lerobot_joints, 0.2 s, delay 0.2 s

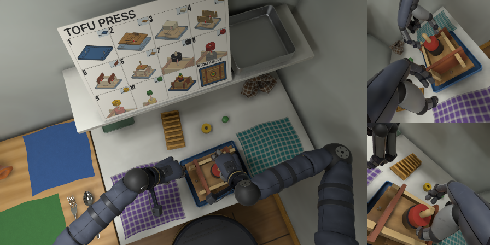R joints 72 39 -81 135 40 -99 88, 430 -95 161, 1 -1 -100, 100 0 1, 60, tips 15 9 124, 24 84 125, 6 84 125, -10 40 66, -21 39 60. L joints 85 47 -91 112 99 -52 -23, 457 75 163, 0 0 -100, -12 99 0, 26, tips 15 -27 124, 24 -67 126, 7 -67 125, -10 -40 66, -22 -39 59. Torso joints 696. Base. Camera 341 84 1180, 28 -11 -96, -33 -94 1
{"right_j1.pos": 72.0, "right_j2.pos": 38.8, "right_j3.pos": -81.1, "right_j4.pos": 135.2, "right_j5.pos": 40.0, "right_j6.pos": -99.4, "right_j7.pos": 88.1, "right_grip.pos": 62, "right_thumb_x.pos": 14.8, "right_thumb_y.pos": 9.5, "right_thumb_z.pos": 124.2, "right_index_x.pos": 24.1, "right_index_y.pos": 84.1, "right_index_z.pos": 125.5, "right_middle_x.pos": 6.1, "right_middle_y.pos": 83.9, "right_middle_z.pos": 125.0, "right_ring_x.pos": -9.7, "right_ring_y.pos": 40.3, "right_ring_z.pos": 66.3, "right_little_x.pos": -21.0, "right_little_y.pos": 39.2, "right_little_z.pos": 59.6, "left_j1.pos": 85.1, "left_j2.pos": 46.8, "left_j3.pos": -90.8, "left_j4.pos": 111.6, "left_j5.pos": 98.8, "left_j6.pos": -52.3, "left_j7.pos": -23.0, "left_grip.pos": 27, "left_thumb_x.pos": 14.7, "left_thumb_y.pos": -26.6, "left_thumb_z.pos": 124.3, "left_index_x.pos": 24.1, "left_index_y.pos": -67.2, "left_index_z.pos": 125.6, "left_middle_x.pos": 6.7, "left_middle_y.pos": -67.2, "left_middle_z.pos": 125.5, "left_ring_x.pos": -10.1, "left_ring_y.pos": -40.2, "left_ring_z.pos": 65.6, "left_little_x.pos": -21.7, "left_little_y.pos": -39.4, "left_little_z.pos": 59.3, "t1.pos": 695.7, "forward.pos": 0.0, "left.pos": 0.0, "turn_left.pos": 0.0}

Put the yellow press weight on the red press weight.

{"right_j1.pos": 75.6, "right_j2.pos": 39.3, "right_j3.pos": -75.8, "right_j4.pos": 133.6, "right_j5.pos": 47.4, "right_j6.pos": -100.4, "right_j7.pos": 84.9, "right_grip.pos": 62, "right_thumb_x.pos": 14.8, "right_thumb_y.pos": 9.3, "right_thumb_z.pos": 124.2, "right_index_x.pos": 23.4, "right_index_y.pos": 84.3, "right_index_z.pos": 124.7, "right_middle_x.pos": 6.1, "right_middle_y.pos": 84.0, "right_middle_z.pos": 124.9, "right_ring_x.pos": -9.7, "right_ring_y.pos": 40.3, "right_ring_z.pos": 65.6, "right_little_x.pos": -20.8, "right_little_y.pos": 39.2, "right_little_z.pos": 59.7, "left_j1.pos": 85.1, "left_j2.pos": 46.8, "left_j3.pos": -90.8, "left_j4.pos": 111.6, "left_j5.pos": 98.8, "left_j6.pos": -52.3, "left_j7.pos": -23.0, "left_grip.pos": 26, "left_thumb_x.pos": 14.9, "left_thumb_y.pos": -26.4, "left_thumb_z.pos": 124.3, "left_index_x.pos": 24.1, "left_index_y.pos": -67.3, "left_index_z.pos": 125.6, "left_middle_x.pos": 6.7, "left_middle_y.pos": -67.3, "left_middle_z.pos": 125.5, "left_ring_x.pos": -10.1, "left_ring_y.pos": -40.2, "left_ring_z.pos": 65.5, "left_little_x.pos": -21.4, "left_little_y.pos": -39.4, "left_little_z.pos": 59.4, "t1.pos": 695.5, "forward.pos": 0.0, "left.pos": 0.0, "turn_left.pos": 0.0}
